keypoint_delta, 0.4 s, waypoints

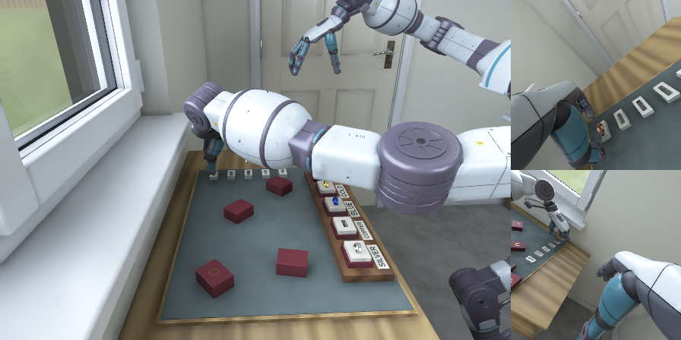R 200 188 1143, 0 100 0, -100 0 -5, 119, tips 21 -14 152, 30 130 154, 6 130 155. L -132 410 859, -15 99 5, 9 7 -99, 17, tips 24 -32 133, 26 -84 135, 9 -54 93. Base. Camera 452, -1 44 90, 100 1 0

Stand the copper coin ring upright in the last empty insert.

R500500500t500500500i500500500 L502514500495500507495500498t500499500i500501500m499500500 B500500500
